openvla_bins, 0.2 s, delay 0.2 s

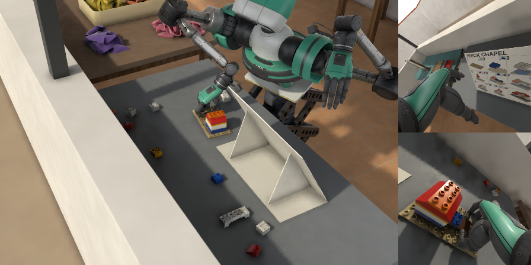R 36 -68 1960, -1 78 63, -93 22 -29, 16, tips 17 25 107, 17 67 108, 7 45 63, -10 43 55, -22 42 50. L 407 -122 1507, 0 78 63, 31 -60 74, 96, tips 15 12 123, 21 -106 124, 4 -106 125, -13 -107 122, -28 -104 102. Base. Camera 1189, 0 -78 -63

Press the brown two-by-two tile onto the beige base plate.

126 128 127 128 128 128 2 128 128 128 128 128 128 128 128 128 128 128 128 128 128 128 128 128 128 128 128 128 255 128 128 128 128 128 128 128 128 128 128 128 128 128 128 128 128 128 128
